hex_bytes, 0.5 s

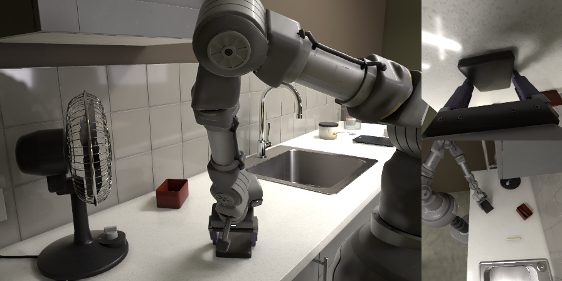R 50 437 802, 6 84 54, -99 0 11, 85. Camera 1365, 0 22 98, 100 2 0

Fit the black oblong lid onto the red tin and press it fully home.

6A989474280780080B367
